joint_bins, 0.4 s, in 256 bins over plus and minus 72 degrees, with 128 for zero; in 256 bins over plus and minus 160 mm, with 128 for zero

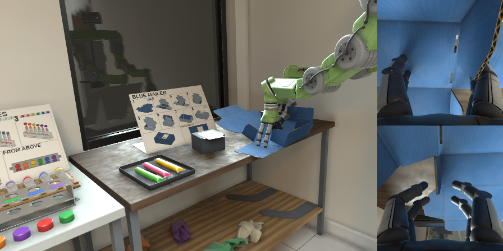R joints 1 20 38 32 24 -76 -76, 713 -195 78, 44 4 -90, -10 100 0, 46, tips 18 -31 146, 18 31 147, -18 31 147, -18 -31 147. L joints -21 30 16 42 33 -105 -30, 578 7 15, 1 0 -100, -10 99 0, 126, tips 19 75 147, 18 -74 147, -18 -73 147, -18 74 147. Torso joints 726. Base. Camera -193 1085 426, 77 -59 -24, -62 -78 -7

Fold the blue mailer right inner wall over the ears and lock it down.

128 129 127 127 128 129 127 87 128 132 128 128 125 128 128 125 128 128 131 128 128 128 128 128 128 128 128 239 128 128 128 128 128 127 128 128 128 128 128 127 128 128 128 128
